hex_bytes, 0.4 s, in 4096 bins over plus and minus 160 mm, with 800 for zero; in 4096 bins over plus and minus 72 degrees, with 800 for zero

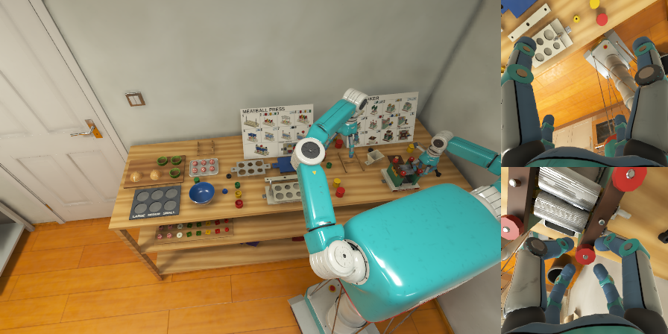R 827 1079 874, 0 100 1, 96 0 -27, 38, tips 0 -26 123, 25 0 123, 0 25 123, -25 0 123. L 345 794 796, 0 100 0, 94 0 34, 126, tips 0 73 123, 73 0 123, 0 -73 123, -73 0 123. Base. Camera 1211, -3 76 65, 100 4 0

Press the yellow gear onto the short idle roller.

8058036C7800800800B2A800800800800800800800800800800800800800800800800800800000800800800800800800800800800800800800800800800
